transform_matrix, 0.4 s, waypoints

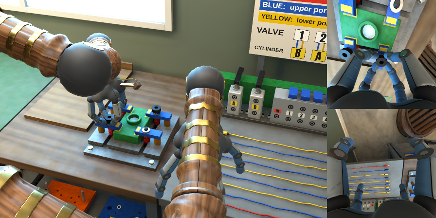R 620 -163 223, 0 0 -100, 0 100 0, 195, tips 0 -110 179, 109 0 179, 0 109 179, -109 0 179. L 489 309 108, 1 1 -100, 31 -95 -1, 27, tips 0 23 178, 23 -1 178, -1 -23 179, -23 1 178. Base. Camera 328 -757 952, 25 75 -61, 94 -34 -3
right matrix: -1.000 0.000 -0.003 0.620 0.000 1.000 0.001 -0.163 0.003 0.001 -1.000 0.223; gripper: 0.195; thumb: 0.000 -0.110 0.179; index: 0.109 0.000 0.179; middle: 0.000 0.109 0.179; ring: -0.109 0.000 0.179
left matrix: 0.950 0.313 0.006 0.489 0.313 -0.950 0.011 0.309 0.009 -0.008 -1.000 0.108; gripper: 0.027; thumb: 0.000 0.023 0.178; index: 0.023 -0.001 0.178; middle: -0.001 -0.023 0.179; ring: -0.023 0.001 0.178
base: 0.000 0.000 0.000

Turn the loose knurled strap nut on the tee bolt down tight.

right matrix: -1.000 0.000 -0.001 0.620 0.000 1.000 0.000 -0.163 0.001 0.000 -1.000 0.223
left matrix: 0.866 -0.500 0.004 0.489 -0.500 -0.866 0.012 0.309 -0.002 -0.012 -1.000 0.108; gripper: 0.012; thumb: 0.000 0.004 0.168; index: -0.004 0.001 0.162; middle: 0.000 0.006 0.161; ring: 0.004 0.000 0.161
base: 0.000 0.000 -0.001
